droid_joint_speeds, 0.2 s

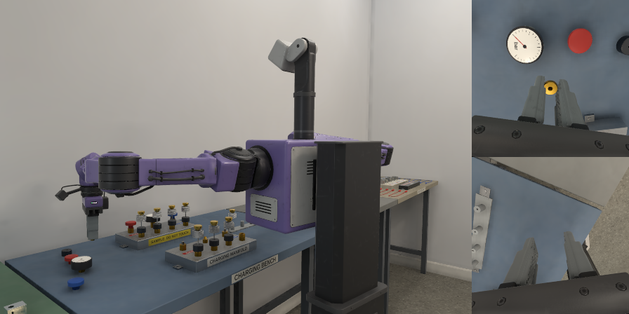R joints 135 87 58 127 57 124 44, 377 -344 181, 0 0 -100, -73 -68 0, 38. L joints 107 85 70 95 -56 -105 -56, 461 503 95, 1 1 -100, 99 -16 1, 18. Torso joints 748. Base. Camera -654 812 405, 79 -62 -6, -62 -79 0

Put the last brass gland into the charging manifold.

[0.00, 0.00, 0.00, 0.00, 0.00, 0.00, 0.00, 0.59, 0.15, 0.04, -0.02, 0.72, 0.08, -0.16, 0.76, 1.00, 0.000, 0.000, 0.000, 0.00]
